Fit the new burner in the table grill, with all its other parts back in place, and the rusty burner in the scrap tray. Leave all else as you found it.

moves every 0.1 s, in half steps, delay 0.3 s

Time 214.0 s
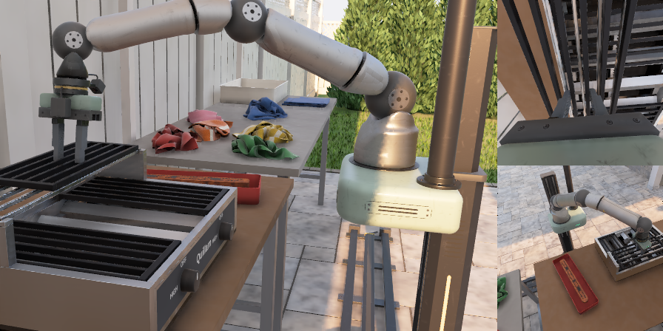C515 R415568498497599484597499477036e500497541

R500468502
hold
hold
hold
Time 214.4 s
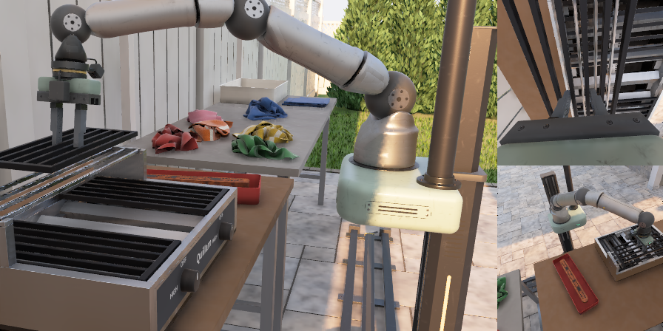C515 R414560498496599483597500477036e501495540

hold
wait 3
R504488500
hold
hold
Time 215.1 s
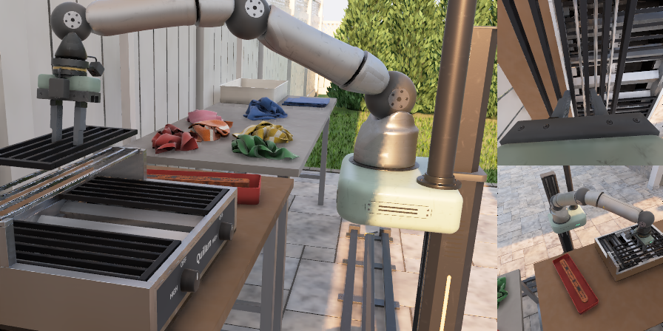C515 R414560498496599483597500477036e501495540

hold
R512490497498504500500
R527490490498510500500
R551490478500516500500e531444510
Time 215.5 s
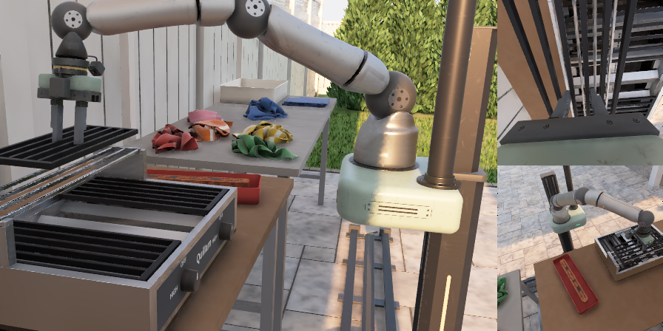C515 R414559498496599483597500477036e501494540

R572490467500522500500
R585490460500528500500
R593490459500532500500
R593492457500530500500
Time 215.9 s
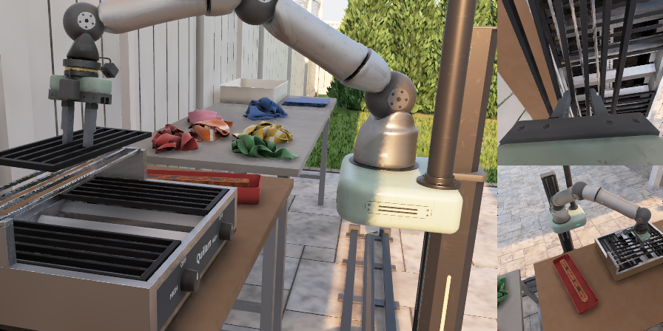C515 R422560494494598484594500467036e505487542

R591492459500530498500
R589494459500532498500
R587496460500532500500
R583498462500532500500
